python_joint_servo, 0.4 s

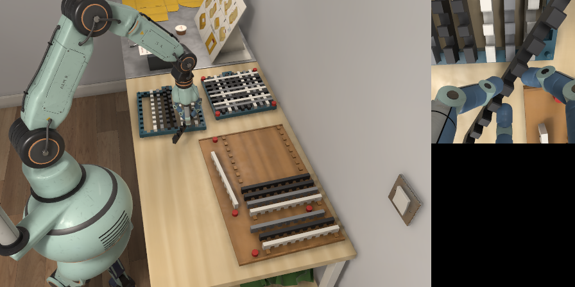R joints 110 36 105 10 42 53, -185 -469 86, 0 0 -100, -99 -16 0, 27, tips 0 -8 147, 25 14 147, -24 15 146. Torso joints 291. Base. Camera -852 399 1073, 37 -59 -72, -85 -53 0
arm.servo_j([1.918, 0.622, 1.832, 0.167, 0.731, 0.932])
arm.gripper.move(0.027)
arm.move_thumb(0.000, -0.008, 0.147)
arm.move_index(0.025, 0.014, 0.147)
arm.move_middle(-0.024, 0.015, 0.146)
torso.move(0.291)
base.move(0.000, 0.000, 0.000)

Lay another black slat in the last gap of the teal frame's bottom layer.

arm.servo_j([1.723, 0.553, 1.922, 0.185, 0.693, 0.835])
arm.gripper.move(0.012)
arm.move_thumb(0.000, 0.001, 0.143)
arm.move_index(0.021, 0.008, 0.145)
arm.move_middle(-0.020, 0.009, 0.145)
